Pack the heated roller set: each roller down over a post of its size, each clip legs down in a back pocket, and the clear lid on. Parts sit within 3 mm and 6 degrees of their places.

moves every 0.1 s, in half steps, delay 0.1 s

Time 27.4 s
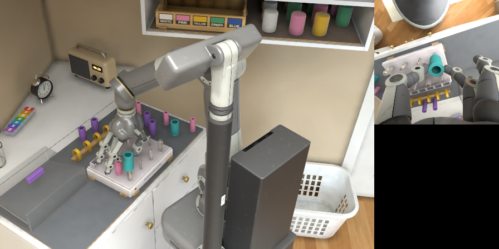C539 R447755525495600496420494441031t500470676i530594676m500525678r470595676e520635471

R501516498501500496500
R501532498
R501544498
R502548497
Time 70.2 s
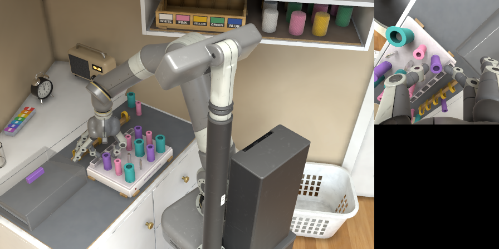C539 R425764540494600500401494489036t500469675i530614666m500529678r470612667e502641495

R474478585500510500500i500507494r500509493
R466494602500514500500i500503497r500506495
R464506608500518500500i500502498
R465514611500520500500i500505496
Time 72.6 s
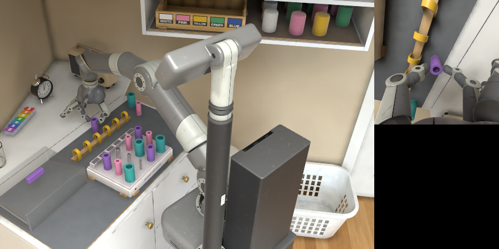C539 R401781609494600501403494524028t500473675i530625656m500524678r470624657e473685536

R504484495t500501500i500499501m500497499r500500501
R506466492t500505498i500497503m500490496r500495504
R519446474t500509497i500493505m500484494r500493506
R535432454500502500500i500492506r500493506e527452480
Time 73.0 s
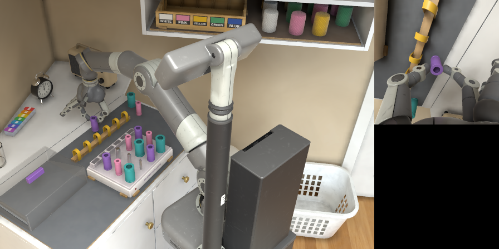C539 R402776608494600501403494523025t500474676i530623658m500523677r470622659e475679534

R549428431500506500500t500510497i500492506r500492506e543432469
R559434417500508500500i500492505r500492506
R565442406500510500500i500492505r500492506
R569448401498510499500i500492505r500492505
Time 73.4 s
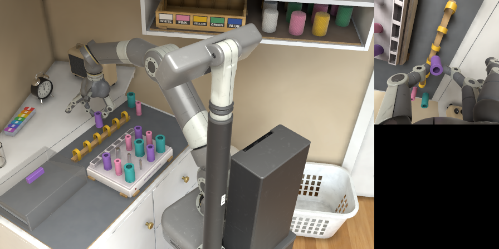C539 R413761592493600503404493528024t500474675i530612666m500522677r470613666e489657520

R571456398497508498500i500494504r500492505
R572462397497508498500i500494504r500492505
R573470395498510499500i500494504r500492504
R575478393498510499500i500494503
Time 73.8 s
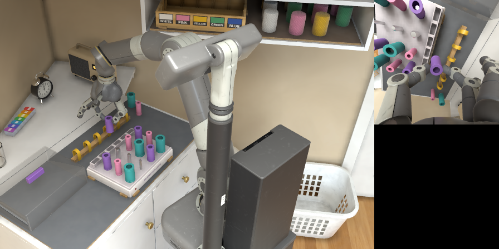C539 R428751570493600503406493534024t500474675i530604671m500522677r470603672e503642500

R571492398497508498500i500494504r500496502
R564504408497506498500i500494503r500495502
R547522433
R528532459
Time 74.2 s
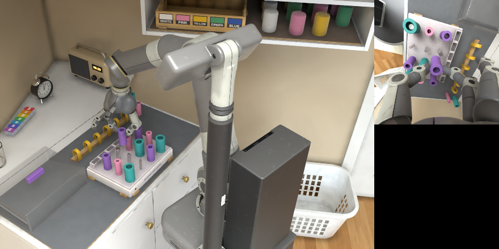C539 R442751549493600503408493540024t500474675i530597675m500522677r470596676e514637483

R513526480i500498501m500486496
hold
hold
hold
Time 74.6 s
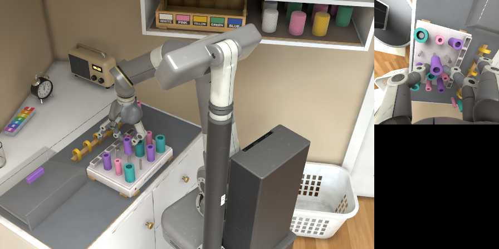C539 R445755545494600503408494540024t500474675i530595676m500522677r470595676e514636483

R503508500
R504518498
R502534497
R501544498
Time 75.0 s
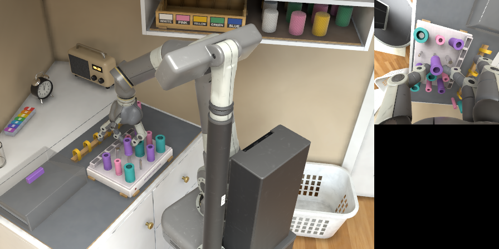C539 R445756545494600502408494540024t500474675i530595676m500522678r470594676e514637483

R501548498
R502544497t500507498m500489497
R502532497t500503499m500496499
R501520498t500499500m500501500
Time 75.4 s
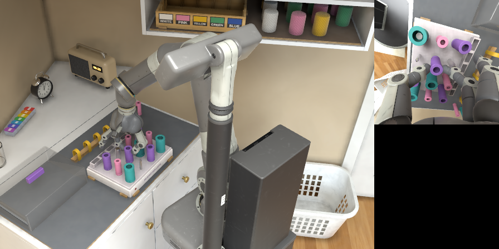C539 R445767545495600502408494540025t500474675i530594676m500523678r470594676e510638489

R501510498t500498500m500502500
Rt500496500m500503500
Rt500496500m500503500
R502498497i500502499m500503500r500502499
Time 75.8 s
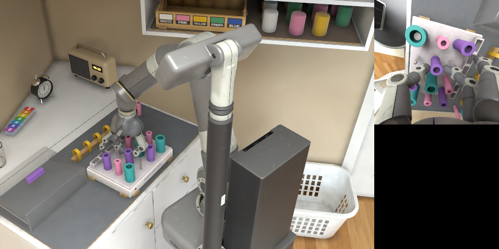C539 R445769545494600502408494540029t500472676i530594676m500525678r470594676e509638490

R504480498i500514493m500503500r500514493
R502462504t500499500i500517491r500520489
R498458536i500516490r500520488
R495464574503500500500t500496500i500516489m500504500r500516489
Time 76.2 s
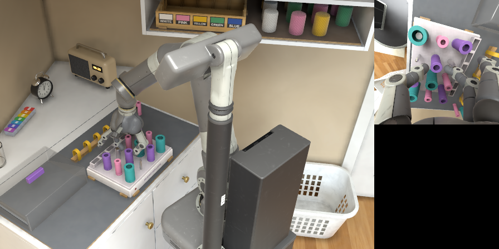C539 R445763547494600503408494540036t500469676i530608669m500529678r470610668e511638488

R494480605507500498500t500494500i500513490m500506500r500510492
R494492618511500496500i500509493r500506495
R492502621515500494500i500504496r500504496
R490508624516502492500
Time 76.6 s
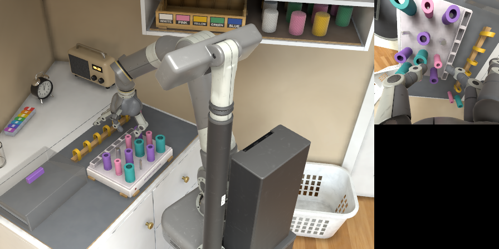C539 R443759570497600508408494539046t500464676i530623659m500534678r470622660e505642500

R491510623518502493500i500502499
R491512623519500494500r500504496
R491514623519498494500
R491516623518498493500
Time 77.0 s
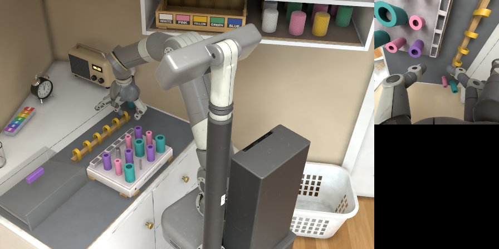C539 R441761598502598519408494539048t500463676i530625657m500535678r470621660e496651514

R491520623519500494500
R490520620519500494500
R490522620519500494500
R490526620519500494500
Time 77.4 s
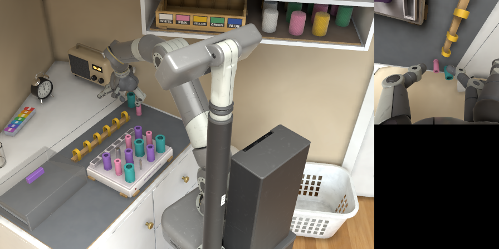C539 R439765626508595530408495539048t500463676i530625657m500535678r470621660e487665528

R494530612515498496500
R493530600511498498500
R497532575508500499500
R498532546
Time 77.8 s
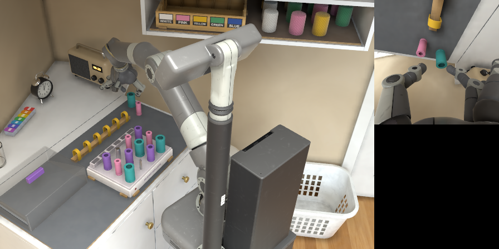C539 R437771651511592538408495538048t500463676i530625657m500535678r470621660e481683541

R500518520
hold
hold
hold
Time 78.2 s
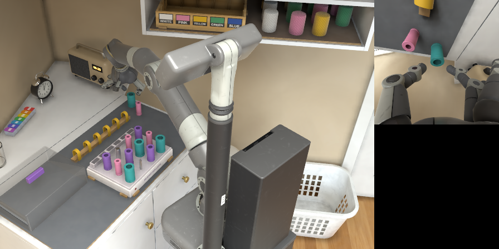C539 R437774655511591539408495538048t500463676i530625657m500535678r470621660e481687543

hold
hold
R500510497
R498518499t500504500m500496500r500503497
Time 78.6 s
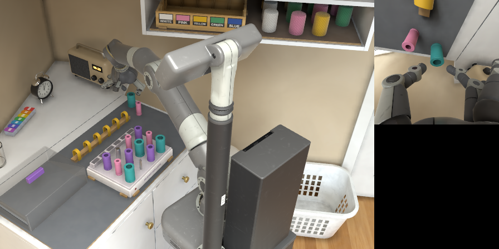C539 R436774655511591540408494538048t500463676i530625657m500535678r470621660e481687543

R500528497t500510500m500495500
R501530496t500506500m500495500
R502524497t500505500m500495500r500504496
R502516497t500504500m500495500
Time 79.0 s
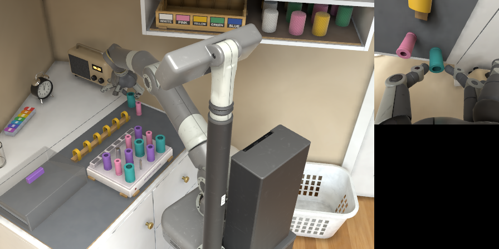C539 R436780655511591539408494538036t500470676i530625657m500529678r470620661e480690544

Rt500501500m500499500
Rt500504499i500497502m500494498r500503497
R504484495t500508498i500493506m500488496r500499501
R502466491t500510497i500493506m500484495r500495504
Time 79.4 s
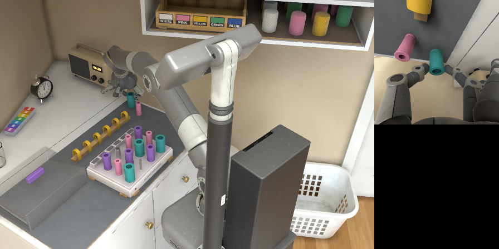C539 R436781655511591539408495538033t500471676i530623658m500528678r470619662e479690544

R502440474500498500500i500492506r500493505
R501426451500494500500t500511497i500492506m500484496r500493505
R501426428500488500500i500492506r500493505
R501436411500482500500i500492505r500492505
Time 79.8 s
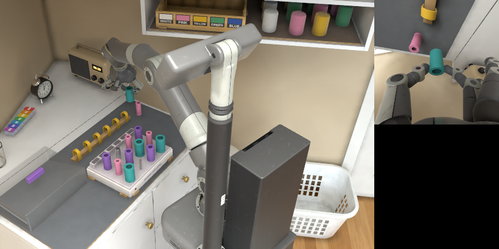C539 R435766646508591540406494533031t500472676i530612667m500527678r470611668e483675535

R502444397500478500500i500492505m500484495e532424444
R502450384498474499500i500492505
R502456377498472499500i500492505r500496502
R502464374498474499500i500492504r500496502
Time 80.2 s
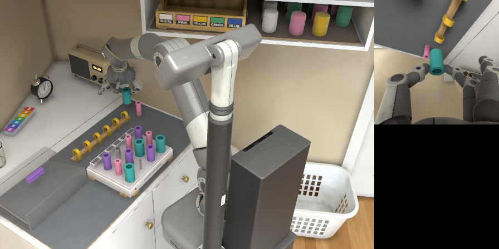C539 R435754621500591542401494514031t500472676i530602673m500527678r470604672e493654517

R500472373498474499500i500495502r500496502
R500476373497472500500i500497501r500496502
R500482370497472500500i500497501r500496502
R500486370498474499500
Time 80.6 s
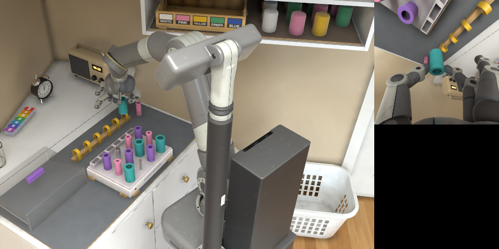C539 R435749594491591541400494493031t500472676i530596675m500527678r470599675e505642498

R500492370498474499500
R500498370497472498500r500498501
R499508377496478499500
R498518386497484500500
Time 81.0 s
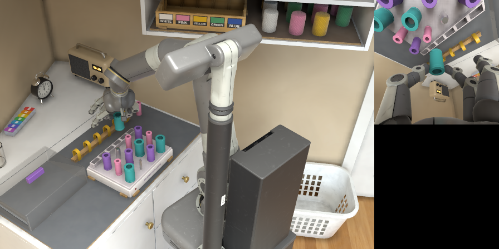C539 R434748566484591539404494474031t500472676i530595676m500527678r470597676e514636481

R499530412
R500536443498496499500
R500528473
R500514490
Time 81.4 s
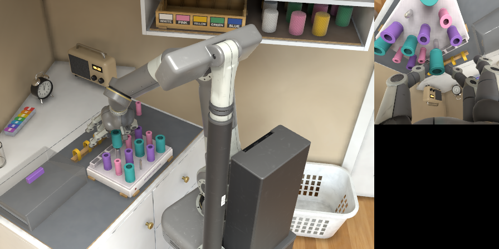C539 R434755552483591538405495469031t500472676i530595676m500527678r470596676e516636477

hold
hold
R503506500
R503516500
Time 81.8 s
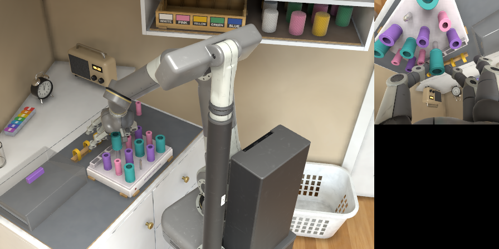C539 R434756552483591537405494469031t500472676i530595676m500527678r470596676e516636478

R503532500
R501546498
R501550498
R501546498t500508498m500488496
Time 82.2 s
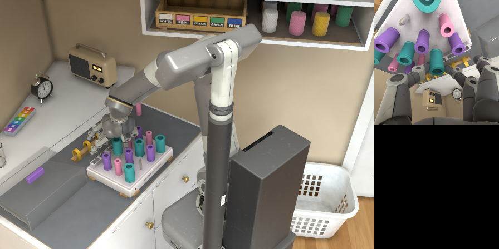C539 R434764552483591537405495469031t500472676i530595676m500527678r470596676e511637482

R502532497t500503499m500496499
R502520497t500499500m500501500
R501510498t500498500m500502500
Rt500497500m500503500
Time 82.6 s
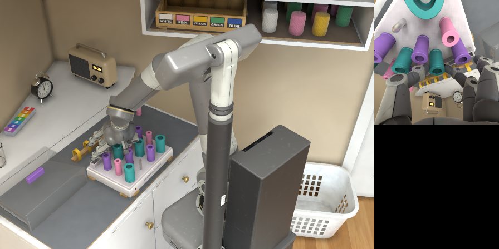C539 R434769552483591537405494469035t500470676i530595676m500529678r470596676e508638485

Rt500496500m500504500
R502498497t500494500i500514493m500504500r500514492
R502482497t500496500i500520489r500517490
R503466502i500520488r500516490
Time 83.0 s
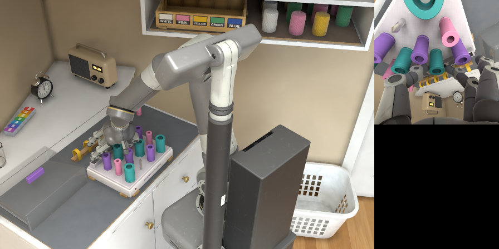C539 R434768552483591537405495469044t500465676i530607670m500533678r470607670e509638484

R506458529i500515489r500515489
R510460560500502500500t500504500i500512490m500495500r500513489
R514476588500504500500t500503500i500507494m500495499r500509493
R518492606500506500500t500506499i500499501m500490498r500500501
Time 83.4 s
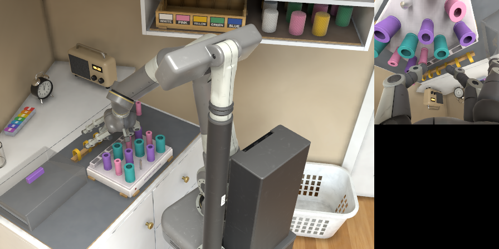C539 R436760564483591538405494470039t500467676i530623658m500530678r470623658e511637486

R518504616500508500500t500501500i500502499m500498500r500502499
R520508617502508501500t500505499i500499501m500493499r500499501
R520510614502508501500t500501500i500502498m500502501r500502498
R520512614502510501500
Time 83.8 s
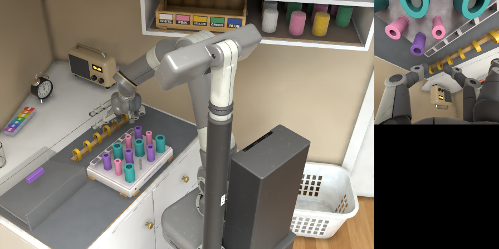C539 R439761590485591538403494476030t500471675i530623659m500524677r470623658e507642500

R518518613502510501500i500502498m500504501
R518520613502508501500r500501499
R518522613502508501500
R519526612502508501500
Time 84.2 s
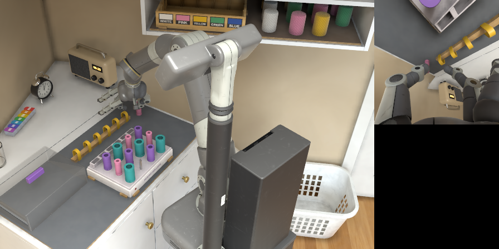C539 R443765616488592538402494483034t500470675i530625657m500528678r470624657e503651518

R516530602503506500500
R515530586503504500500
R511530563
R507530538
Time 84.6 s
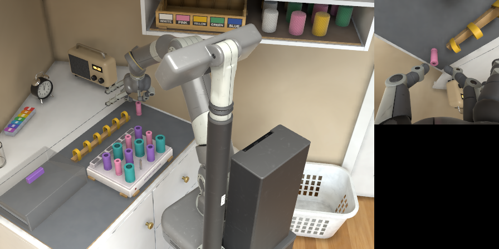C539 R446772636490592539401495487034t500470675i530625657m500528678r470624657e501662532

R502518517
hold
hold
R501500496
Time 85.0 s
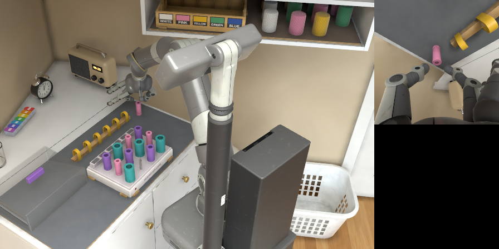C539 R447774638490591539401495486034t500470675i530625657m500528678r470624657e501664534

hold
hold
R500508497
R498518499t500503501m500495500
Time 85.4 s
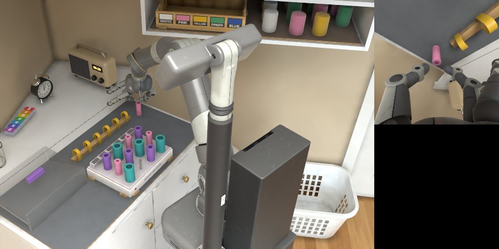C539 R446774638489591540401495486034t500470675i530625657m500528678r470624657e501663534

R498526499t500509501
R500528497t500504500m500495500
R502524497t500506500m500495500
R501516498t500502500m500499500
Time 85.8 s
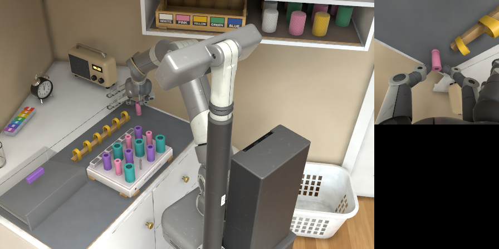C539 R446780638490591539401495486023t500476676i530625657m500522678r470624657e499666536

Rt500505499i500498502m500494498r500498501
R502500497t500508497i500494505m500488495r500493506
R502484497t500511496i500493506m500484494r500492506
R505466494i500492506r500492506
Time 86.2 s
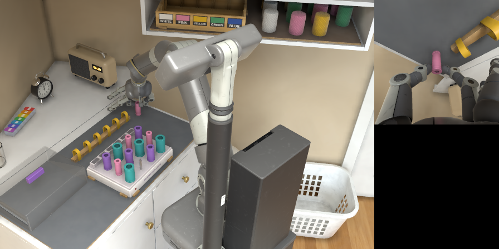C539 R446780638490591539401495486019t500478676i530620661m500521677r470619662e499666535

R505442476502494501500i500492506m500485495r500492506
R506428455500486500500i500492506r500492505
R512424427500464500500i500492505r500492505
R515432406499444502500i500492505r500492505
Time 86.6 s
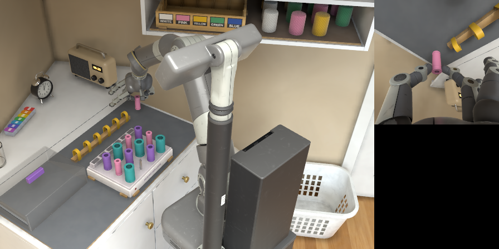C539 R447765629484591538404495472018t500478676i530610668m500520677r470609668e508655526

R519444402499438502500i500492505r500492505
R515456404497438500500i500492505r500492504
R512466404497436500500i500492504r500492504
R513470402497436500500i500493503r500493504
